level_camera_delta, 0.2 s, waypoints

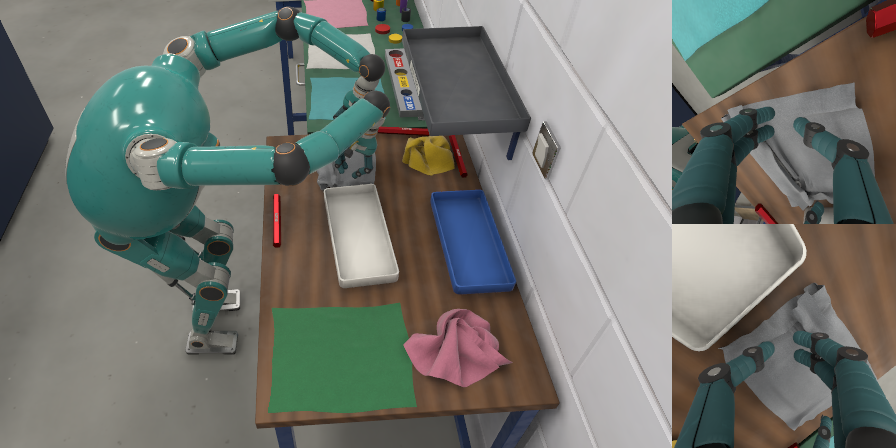R 30 1000 1123, -26 96 5, -85 -26 47, 20, tips 0 -19 145, 12 18 146, -12 18 146. L 27 999 1297, -27 96 5, 85 26 -45, 20, tips 0 19 146, 12 -18 147, -12 -18 147. Base. Camera 1045, -1 74 68, 100 1 0

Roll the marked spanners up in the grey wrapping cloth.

R504500499497516497501t500500500i500501500m500501500 L508500498497515496501t500500500i500499500m500499500
